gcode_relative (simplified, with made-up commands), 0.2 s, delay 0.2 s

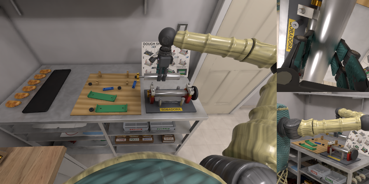R 617 -343 1068, 1 0 -100, 95 -31 1, 43. Base. Head -19 45. Camera 127 -28 1498, 66 -23 -71, -32 -95 0

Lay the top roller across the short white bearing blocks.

G91 G1 X-14.5 Y-15.9 Z-17.6 A0.0 B0.0 C0.0 S32.9
